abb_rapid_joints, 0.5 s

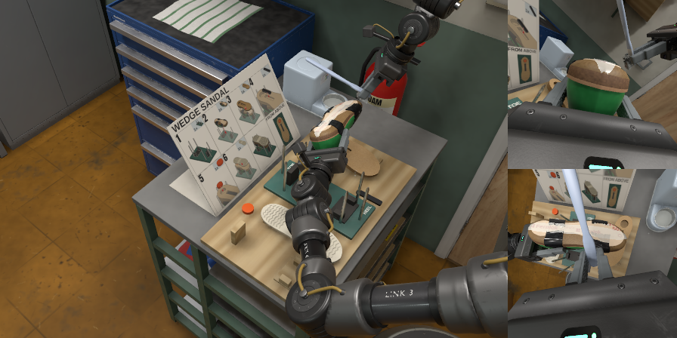R joints 115 44 -115 125 -58 -10 -28, 522 -232 331, 38 20 -90, 31 -95 -8, 17. L joints 49 17 -78 83 -4 13 -103, 555 -124 242, 23 -97 -1, -86 -22 46, 74. Torso joints 877. Base. Camera 251 726 1096, 36 -56 -74, -85 -53 0
T_ROB_R: MoveAbsJ [114.6,43.8,-115.3,125.1,-57.9,-10.0,-28.4], vmax, fine, tool0;
T_ROB_R: g_MoveTo 16.9;
T_ROB_L: MoveAbsJ [48.7,17.2,-78.0,83.3,-3.7,13.0,-102.9], vmax, fine, tool0;
T_ROB_L: g_MoveTo 73.8;
Set_torso [876.7];
Set_base [0.0,0.0,0.0];

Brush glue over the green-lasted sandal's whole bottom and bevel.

T_ROB_R: MoveAbsJ [111.6,37.3,-115.0,122.5,-57.3,-13.2,-25.0], vmax, fine, tool0;
T_ROB_R: g_MoveTo 0.1;
T_ROB_L: MoveAbsJ [48.5,17.2,-77.9,83.3,-3.4,13.3,-103.0], vmax, fine, tool0;
T_ROB_L: g_MoveTo 65.0;
